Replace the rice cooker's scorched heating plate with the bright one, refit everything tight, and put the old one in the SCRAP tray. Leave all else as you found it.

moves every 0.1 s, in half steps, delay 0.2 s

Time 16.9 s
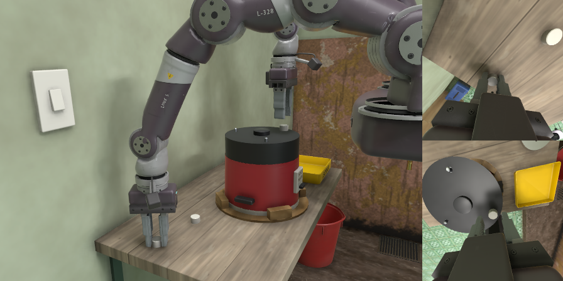C514 R546541472500600500551500586041e586426468 L467599408500600500600500501023e504483399

hold
hold
hold
hold
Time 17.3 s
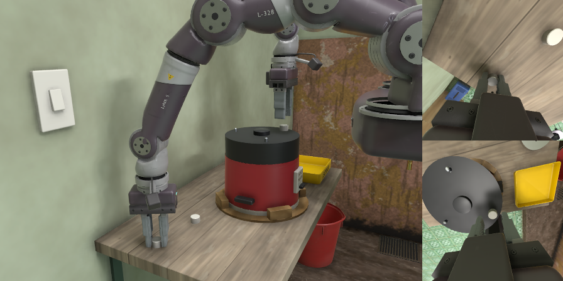C514 R546541472500600500551500586041e586426468 L467599408500600500600500501023e504483399

R504498499
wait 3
L503504501500500500519
hold
hold
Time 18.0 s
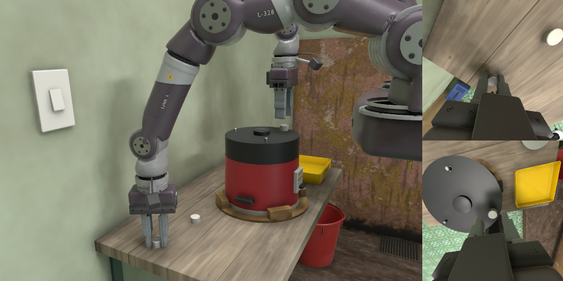C514 R547541472500600500551500586041e586426468 L467599408500600500600500501023e504483399

hold
L502488499
L502470499
R504498501 L503446501500498500500
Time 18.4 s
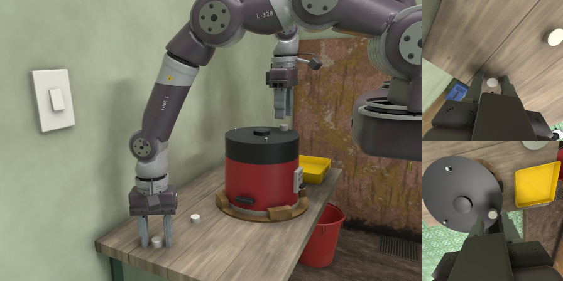C514 R547541472500600500551500586041e586426468 L467599408501600500600499500042e503483399

Re500498500 L508422506500494500500e511430501
L515402512500488500495
L525388519500482500500
L537386530500478500496
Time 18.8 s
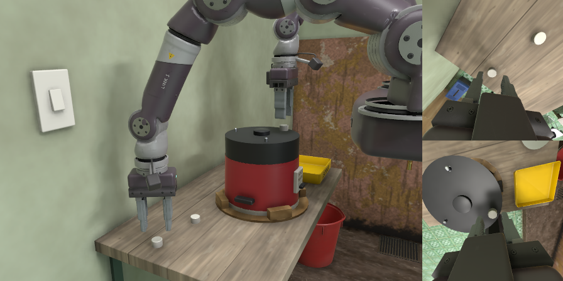C514 R547541472500600500551500586041e586426468 L468584409500600500600500505037e507469399

L552390542499474498500
L564402553501472497495
L574414560505470496500
L583424567510466492495
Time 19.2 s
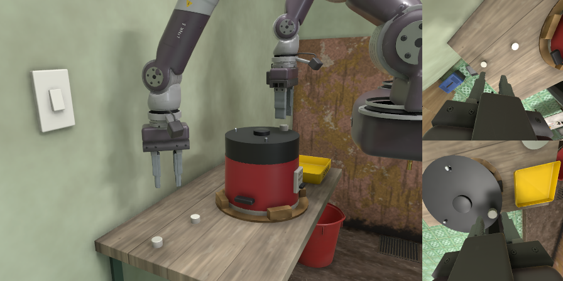C514 R547541472500600500551500586041e586426468 L477562417499600500597501523028e519449402

L590436574515464487500
L596446580520464483494
L599456583525464479500
L600464587527464474495
